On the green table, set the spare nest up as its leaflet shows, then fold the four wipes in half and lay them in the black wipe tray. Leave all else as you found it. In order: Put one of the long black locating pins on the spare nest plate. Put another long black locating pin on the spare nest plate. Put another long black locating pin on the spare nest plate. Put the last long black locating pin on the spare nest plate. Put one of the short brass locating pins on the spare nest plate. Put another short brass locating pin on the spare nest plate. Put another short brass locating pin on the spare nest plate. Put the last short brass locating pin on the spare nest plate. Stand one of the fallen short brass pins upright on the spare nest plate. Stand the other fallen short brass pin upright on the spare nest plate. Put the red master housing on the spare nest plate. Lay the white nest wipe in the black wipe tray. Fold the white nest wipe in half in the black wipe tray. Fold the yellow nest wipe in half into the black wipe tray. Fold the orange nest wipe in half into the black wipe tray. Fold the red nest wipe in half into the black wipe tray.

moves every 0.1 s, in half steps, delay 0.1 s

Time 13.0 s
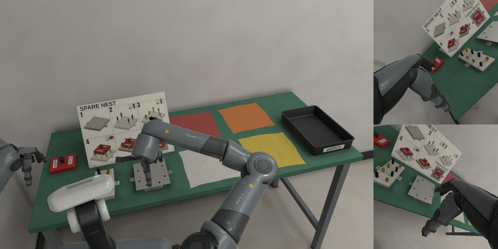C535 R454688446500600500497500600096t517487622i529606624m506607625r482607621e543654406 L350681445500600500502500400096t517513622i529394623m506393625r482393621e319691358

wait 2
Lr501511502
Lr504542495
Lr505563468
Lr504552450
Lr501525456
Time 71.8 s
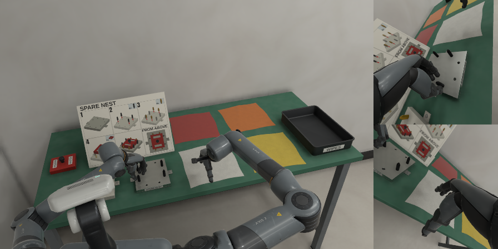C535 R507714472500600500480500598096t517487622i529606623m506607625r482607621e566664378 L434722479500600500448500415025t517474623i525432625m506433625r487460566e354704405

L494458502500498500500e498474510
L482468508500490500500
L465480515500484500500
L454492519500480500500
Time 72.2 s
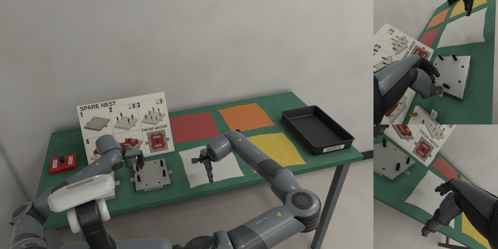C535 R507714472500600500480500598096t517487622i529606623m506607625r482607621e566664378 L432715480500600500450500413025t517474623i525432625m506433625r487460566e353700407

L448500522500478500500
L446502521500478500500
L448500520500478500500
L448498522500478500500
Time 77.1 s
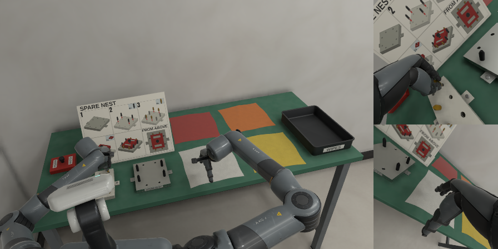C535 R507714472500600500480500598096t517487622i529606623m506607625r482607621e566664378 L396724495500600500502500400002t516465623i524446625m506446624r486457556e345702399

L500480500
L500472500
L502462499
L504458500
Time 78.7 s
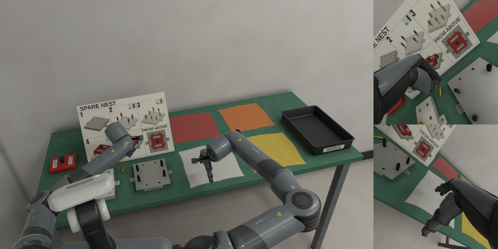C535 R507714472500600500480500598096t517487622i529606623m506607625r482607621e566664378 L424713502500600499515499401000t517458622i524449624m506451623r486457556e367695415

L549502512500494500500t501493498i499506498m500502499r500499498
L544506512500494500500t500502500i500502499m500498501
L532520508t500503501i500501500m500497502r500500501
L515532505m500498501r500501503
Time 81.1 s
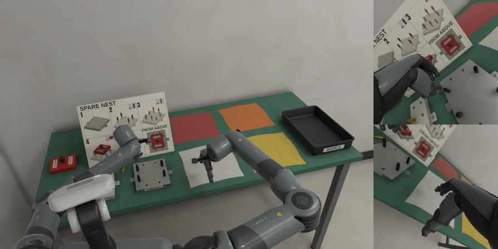C535 R507714472500600500480500598096t517487622i529606623m506607625r482607621e567664378 L429714497500600500516500401025t517474624i525432625m506432625r487460567e370697415

L458502446498506501500
L460502445498506501500e443510468
L459502444498506501500e443510463
L457502444498506501500
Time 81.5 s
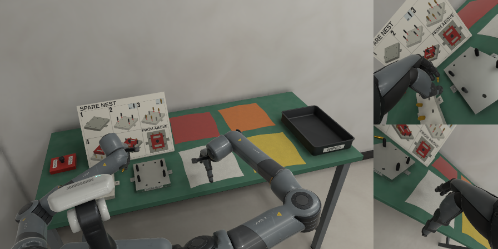C535 R507714472500600500480500598096t517487622i529606623m506607625r482607621e566664378 L418714483500600500511501401025t517474624i525432625m506432625r487460567e354702407

L458502446497506499500
L458502446499506498500
L458500446500508500500
L460504447498508501500
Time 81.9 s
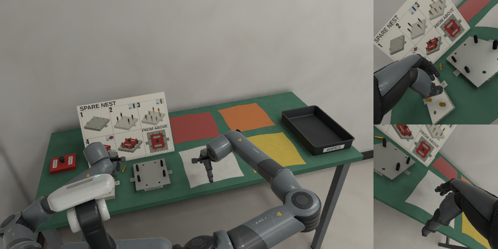C535 R507714472500600500480500598096t517487622i529606623m506607625r482607621e567663378 L410715473501600501507501400025t517474624i525432625m506432625r487460567e346704399

L463508453498506501500
L473524468
L489542485
L498548494
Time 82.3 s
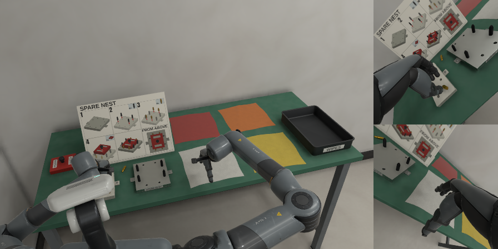C535 R507713472500600500480500598096t517487622i529606623m506607625r482607621e566663378 L403718464500600500503500400025t517474624i525432625m506432625r487460567e337706389

L500544500
L500536500
L500530500
L500520500
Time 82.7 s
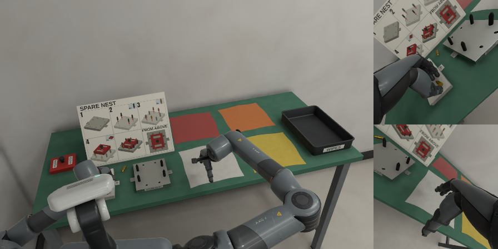C535 R507714472500600500480500598096t517487622i529606623m506607625r482607621e567663378 L403728464500600500503500400025t517474624i525432625m506432625r487460567e337710385

L500514500
hold
L500502500
hold
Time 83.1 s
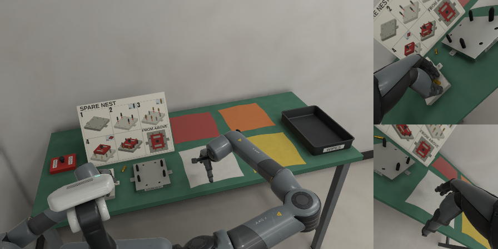C535 R507714472500600500480500598096t517487622i529606623m506607625r482607621e567663378 L403730464500600500503500400025t517474624i525432625m506432625r487460567e337711384

hold
Lt500498500i500502500m500502500
Lt500494500i500505500m500505500
hold
Lt500495500i499505500m500505500
Lt500495500i499505500m500505500
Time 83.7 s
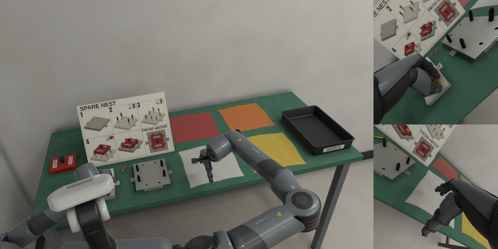C535 R507714472500600500480500598096t517487622i529606623m506607625r482607621e567663378 L403730464500600500503500400016t517469624i525437625m506437625r487460567e337711384

Lt500495500i499505500m500505500
Lt500495500i499506500m500505500
Lt500495500i499506500m500505500
Lt500500499i500501500m500505500
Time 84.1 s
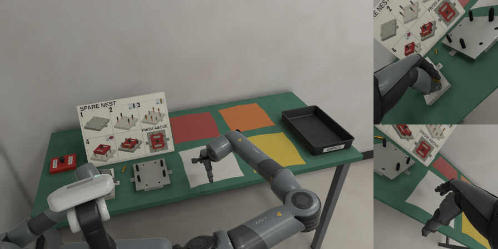C535 R507714472500600500480500598096t517487622i529606623m506607625r482607621e567663378 L403730464500600500503500400005t517465624i524443625m506443625r487460567e337711384

Lt500500499i500500499m500506500
Lt501492498i500505499m500502499
Lt501487497i499507498m500502498r500500497
Lt501486496
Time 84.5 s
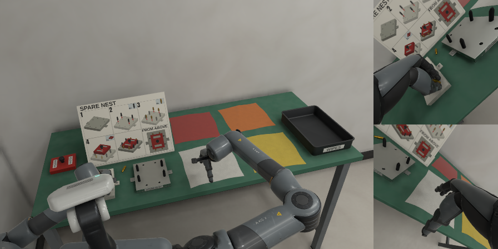C535 R507714472500600500480500598096t517487622i529606623m506607625r482607621e567663378 L403730464500600500503500400004t517465624i524443625m506446625r487460567e337711384

Li499507497m500503497r500500497
Lt502489497m500504498r500500497
Lr500500497
Lr500500497
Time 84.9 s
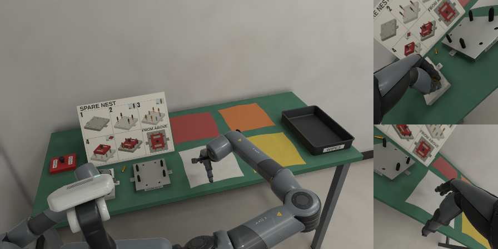C535 R507714472500600500480500598096t517487622i529606623m506607625r482607621e566663378 L403730464500600500503500400003t516463624i524443625m506445624r487460562e337711384

hold
L500498500r500500497
L500494500
L500492500
L500490500r500499499
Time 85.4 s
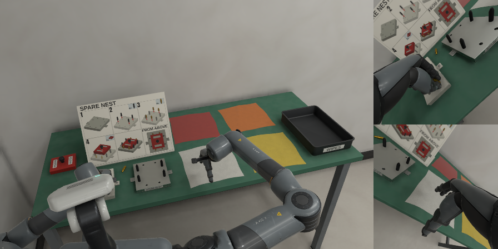C535 R507714472500600500480500598096t517487622i529606623m506607625r482607621e566663378 L403729464500600500503500400003t516463624i524443625m506445624r487460559e337711385

hold
hold
L500500500r500499499
hold
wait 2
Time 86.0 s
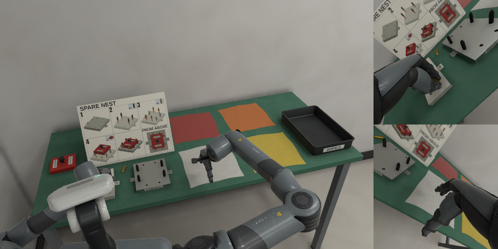C535 R507714472500600500480500598096t517487622i529606623m506607625r482607621e567663378 L403728464500600500503500400003t516463624i524443625m506445624r487458557e337710385

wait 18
L500494500
L500488500
L500482500
L500480500
L500482500
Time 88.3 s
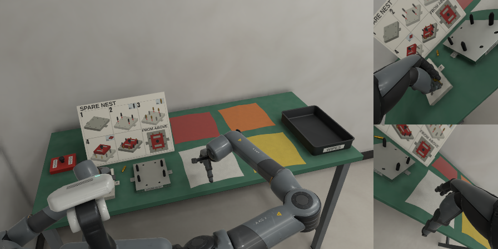C535 R507714472500600500480500598096t517487622i529606623m506607625r482607621e567663378 L403726464500600500503500400003t516463624i524443625m506445624r487458557e337710386

L500486500e495488504
L500482500
L500474500
L501468502
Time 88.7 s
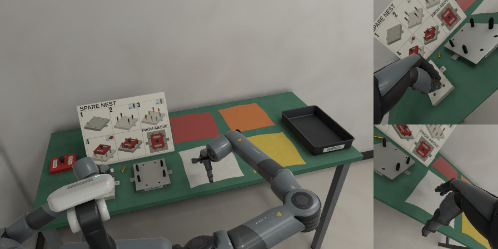C535 R507714472500600500480500598096t517487622i529606623m506607625r482607621e567664378 L403722464500600500503500400003t516463624i524443625m506445624r487458557e337707387

L504466505
L514474518500498500500
L523488529500496500500
L529496538500496500500
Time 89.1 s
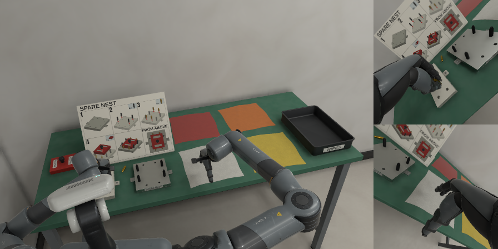C535 R507713472500600500480500598096t517487622i529606623m506607625r482607621e566664378 L404716466500600500504500400003t516463624i524443625m506445624r487458557e339705391

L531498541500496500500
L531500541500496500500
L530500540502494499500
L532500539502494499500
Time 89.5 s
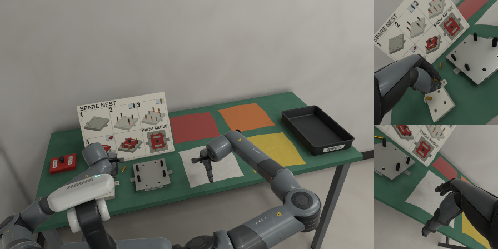C535 R507714472500600500480500598096t517487622i529606623m506607625r482607621e566664378 L411715475500600499507499400003t516463624i524443625m506445624r487458557e346704399

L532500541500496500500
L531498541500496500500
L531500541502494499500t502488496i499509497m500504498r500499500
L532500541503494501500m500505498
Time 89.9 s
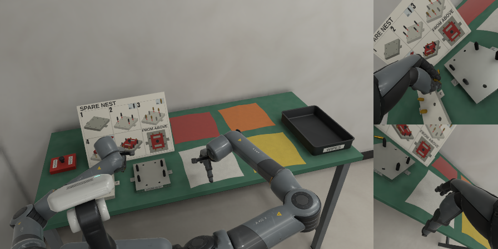C535 R507714472500600500480500598096t517487622i529606623m506607625r482607621e566664378 L418715484500600499511499401003t516463624i524443625m506445624r487458557e355702406

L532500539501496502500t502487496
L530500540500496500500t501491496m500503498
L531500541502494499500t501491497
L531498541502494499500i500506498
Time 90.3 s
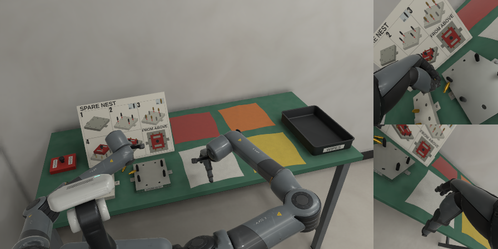C535 R507714472500600500480500598096t517487622i529606623m506607625r482607621e566664378 L426715494500600499515499401000t517457622i524447624m506449623r486457557e367699414

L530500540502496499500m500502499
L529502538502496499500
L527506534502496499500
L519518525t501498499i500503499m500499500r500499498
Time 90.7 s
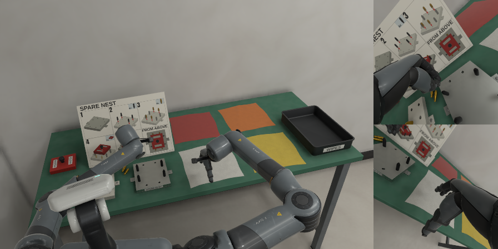C535 R507714472500600500480500598096t517487622i529606623m506607625r482607621e566664378 L432716501500600500518500402000t517457622i524447624m506449623r486457557e374696417

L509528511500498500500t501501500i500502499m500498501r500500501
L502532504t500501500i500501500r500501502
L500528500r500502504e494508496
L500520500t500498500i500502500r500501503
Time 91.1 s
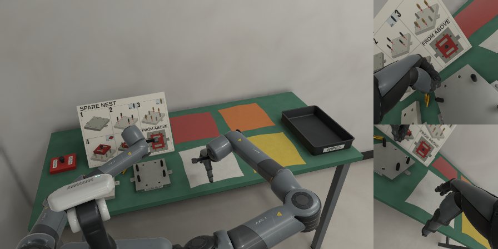C535 R507714472500600500480500598096t517487622i529606623m506607625r482607621e566664378 L435722505500600499520499402000t517459623i524447624m506447623r487458558e378697417

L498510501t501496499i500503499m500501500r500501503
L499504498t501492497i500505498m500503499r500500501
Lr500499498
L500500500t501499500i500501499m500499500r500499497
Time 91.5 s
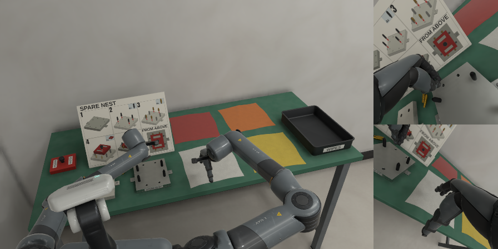C535 R507714472500600500480500598096t517487622i529606623m506607625r482607621e566664378 L434724505500600500520500402000t516458622i524447624m506448623r487459561e377698417

Lm500499500r500500499
Li500501500
Lt500504501i500494502m500503498
Lt500521504i502479504m500511486r500500502
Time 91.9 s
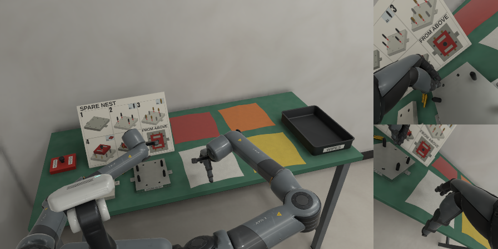C535 R507714472500600500480500598096t517487622i529606623m506607625r482607621e566664378 L435724505500600500520500402000t517458623i524446625m506447623r487458559e377698417

Lt498533503i504460502m500513467r500501504
Lt500544499i504457498m500506459r500501506
Lt501533497m500498468r500501505
Lt501523496i501485496m500496484r500500504
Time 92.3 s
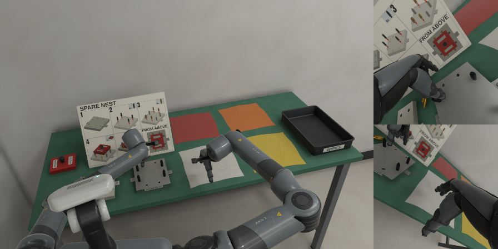C535 R507714472500600500480500598096t517487622i529606623m506607625r482607621e566664378 L435724505500600500520500402048t516496626i528404626m506459585r487459564e378698417

Lt501512497r500500502
Lt500506498
Lt500497501i500503501
L500496500t500490501i499509501
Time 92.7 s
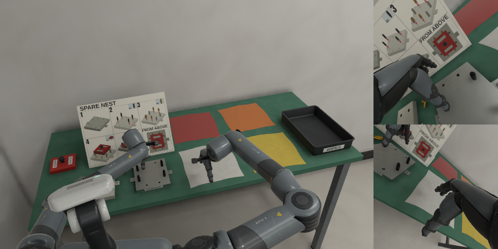C535 R507714472500600500480500598096t517487622i529606623m506607625r482607621e566664378 L435724505500600500520500402069t517512622i529396624m506456575r487460566e378698417

L500490500t500487502i499512501
L500482500t500487500i499511500
L499476498t500489500i499510500
L499468498t500490500i499510500
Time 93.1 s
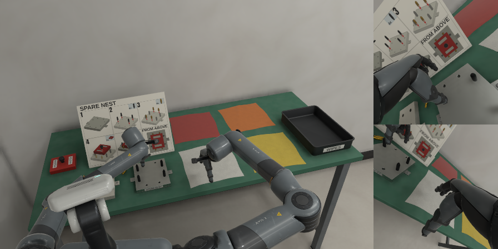C535 R507714472500600500480500598096t517487622i529606623m506607625r482607621e566664378 L435721505500600500520500402046t517496624i527411625m506456575r487460566e378696417

L497464499500502500500t500488500i499510500
L486468493500506500500t500488500i499510500
L472478486500512500500t500491500i499511500
L457490479500518500500t500493500i499512500
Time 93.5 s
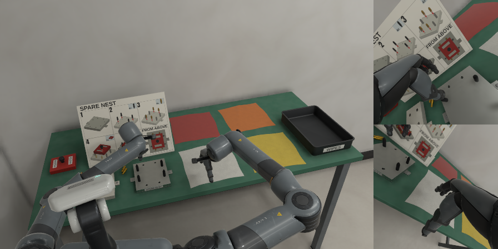C535 R507714472500600500480500598096t517487622i529606623m506607625r482607621e566664378 L432714503500600500515500401026t517483624i526424625m506456575r487460566e374695417

L449500476500522500500t499493500i499507500
L446502475500524500500t499492500i499507500
L448502474500526500500t500498499i499507498m500500499e435508469
L447500472500526500500t501499500i500503500m500500499
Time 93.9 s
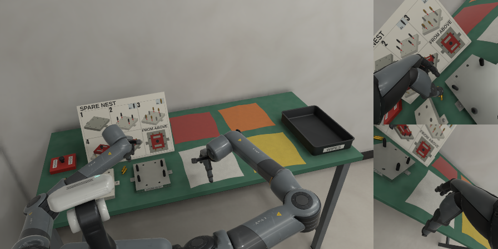C535 R507714472500600500480500598096t517487622i529606623m506607625r482607621e566664378 L422714499500600500500500400015t516476624i525433625m506456575r487460566e364697413

L447500472497524499500t500498500m500499500
L448500474497524499500m500500501
L446502475500524500500
L446502475500524500500
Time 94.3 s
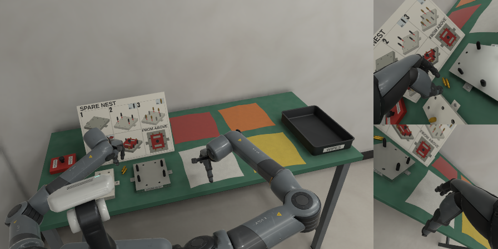C535 R507714472500600500480500598096t517487622i529606623m506607625r482607621e566664378 L410714493500600500481500402012t517474624i525434625m506456575r487460566e351699406

L447500472500524500500
L447500472498524501500
L448502474497524499500
L450502475499524498500
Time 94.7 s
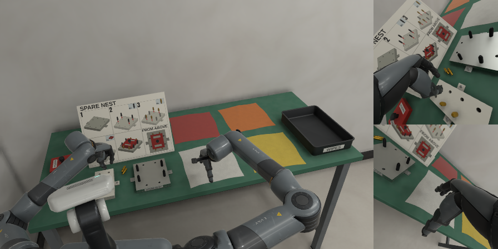C535 R507714472500600500480500598096t517487622i529606623m506607625r482607621e566664378 L397715487500600500461500408012t517473624i525434625m506456575r487460566e339699395

L456502477500522500500
L464506482498516501500
L473510488498512501500
L484516494
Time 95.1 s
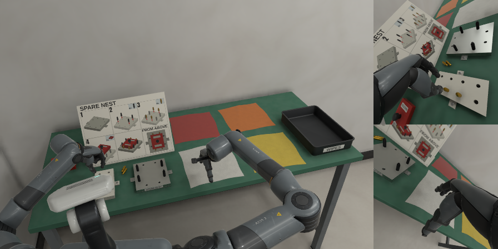C535 R507714472500600500480500598096t517487622i529606623m506607625r482607621e566664378 L389716483500600500450500414012t517473624i525434625m506456575r487460566e335699390

L494520496500502500500
L499516498
L500510500
L500506500
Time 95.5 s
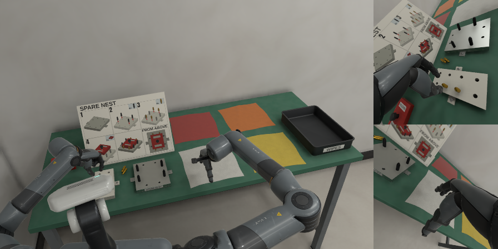C535 R507714472500600500480500598096t517487622i529606623m506607625r482607621e566664378 L388719482500600500448500415012t517473624i525434625m506456575r487460566e333700388

hold
hold
hold
L500504500
L499508503
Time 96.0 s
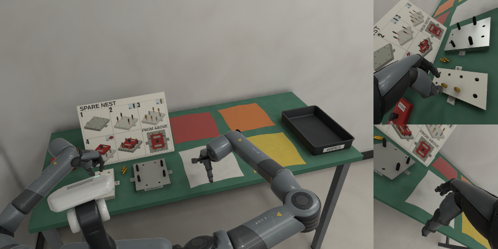C535 R507714472500600500480500598096t517487622i529606623m506607625r482607621e566664378 L388720482500600500448500415012t517473624i525434625m506456575r487460566e334700388

L497516503
L497522503
L498524501
L500524500
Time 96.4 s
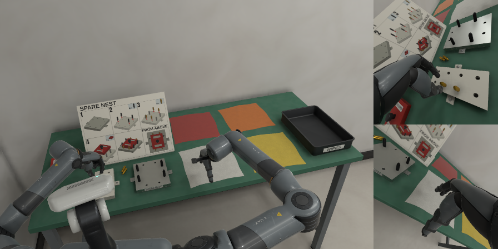C535 R507714472500600500480500598096t517487622i529606623m506607625r482607621e566664378 L387724483500600500448500415012t517473624i525434625m506456575r487460566e334702387

L500526500
L500524500
L500516500
L500510500
